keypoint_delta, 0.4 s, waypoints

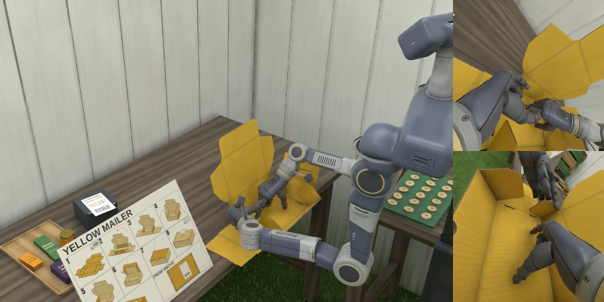R 163 1093 1465, -3 100 -1, -88 -3 -48, 75, tips 16 -16 120, 15 104 124, 6 44 74, -10 40 66, -21 39 59. L 82 1005 1392, 48 10 87, 83 -37 -42, 42, tips 15 -5 124, 16 -81 126, 6 -44 75, -10 -40 66, -21 -39 59. Base. Camera 1904, 0 50 87, 100 0 0

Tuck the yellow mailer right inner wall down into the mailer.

R502516501493499493519503507t497508503i500488503m500500501r500500501l500500500 L516517488503498498495497503t500500500i496493499r500500501l500500500 B500500500
